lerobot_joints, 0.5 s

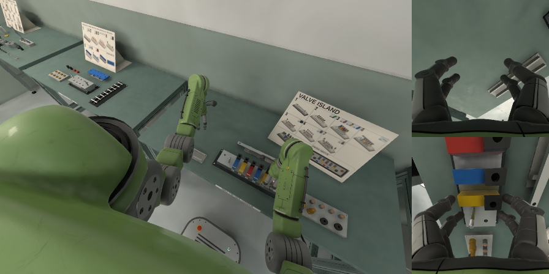R joints -15 -6 40 79 120 148 136, 470 -94 66, 0 0 -100, 100 -1 0, 84, tips 18 -53 147, 18 47 147, -18 43 147, -18 -42 147. L joints 19 22 31 56 127 139 148, 573 364 100, 0 0 -100, -76 -65 0, 85, tips 18 50 146, 18 -51 147, -18 -50 147, -18 50 147. Torso joints 785. Base. Camera 96 38 771, 49 29 -82, 52 -86 0
{"right_j1.pos": -14.7, "right_j2.pos": -6.0, "right_j3.pos": 39.8, "right_j4.pos": 78.9, "right_j5.pos": 120.2, "right_j6.pos": 147.8, "right_j7.pos": 135.5, "right_grip.pos": 67, "right_thumb_x.pos": 18.5, "right_thumb_y.pos": -52.8, "right_thumb_z.pos": 146.6, "right_index_x.pos": 18.4, "right_index_y.pos": 47.1, "right_index_z.pos": 146.9, "right_middle_x.pos": -18.4, "right_middle_y.pos": 42.7, "right_middle_z.pos": 146.7, "right_ring_x.pos": -18.4, "right_ring_y.pos": -41.7, "right_ring_z.pos": 147.0, "left_j1.pos": 18.7, "left_j2.pos": 21.6, "left_j3.pos": 30.6, "left_j4.pos": 56.4, "left_j5.pos": 126.5, "left_j6.pos": 139.2, "left_j7.pos": 148.3, "left_grip.pos": 67, "left_thumb_x.pos": 18.4, "left_thumb_y.pos": 50.3, "left_thumb_z.pos": 146.3, "left_index_x.pos": 18.4, "left_index_y.pos": -50.6, "left_index_z.pos": 146.8, "left_middle_x.pos": -18.4, "left_middle_y.pos": -49.7, "left_middle_z.pos": 147.1, "left_ring_x.pos": -18.4, "left_ring_y.pos": 49.9, "left_ring_z.pos": 147.0, "t1.pos": 785.2, "forward.pos": 0.0, "left.pos": 0.0, "turn_left.pos": 0.0}

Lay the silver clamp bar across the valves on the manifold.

{"right_j1.pos": -14.8, "right_j2.pos": -9.9, "right_j3.pos": 52.4, "right_j4.pos": 73.9, "right_j5.pos": 111.9, "right_j6.pos": 157.5, "right_j7.pos": 127.2, "right_grip.pos": 68, "right_thumb_x.pos": 18.5, "right_thumb_y.pos": -51.2, "right_thumb_z.pos": 146.6, "right_index_x.pos": 18.4, "right_index_y.pos": 50.9, "right_index_z.pos": 146.7, "right_middle_x.pos": -18.4, "right_middle_y.pos": 50.7, "right_middle_z.pos": 146.3, "right_ring_x.pos": -18.4, "right_ring_y.pos": -49.5, "right_ring_z.pos": 147.0, "left_j1.pos": 18.7, "left_j2.pos": 21.9, "left_j3.pos": 29.4, "left_j4.pos": 57.1, "left_j5.pos": 126.7, "left_j6.pos": 139.0, "left_j7.pos": 148.4, "left_grip.pos": 68, "left_thumb_x.pos": 18.4, "left_thumb_y.pos": 50.4, "left_thumb_z.pos": 146.2, "left_index_x.pos": 18.4, "left_index_y.pos": -50.9, "left_index_z.pos": 146.8, "left_middle_x.pos": -18.4, "left_middle_y.pos": -49.2, "left_middle_z.pos": 147.3, "left_ring_x.pos": -18.4, "left_ring_y.pos": 49.6, "left_ring_z.pos": 146.9, "t1.pos": 787.6, "forward.pos": 0.0, "left.pos": 0.0, "turn_left.pos": 0.0}
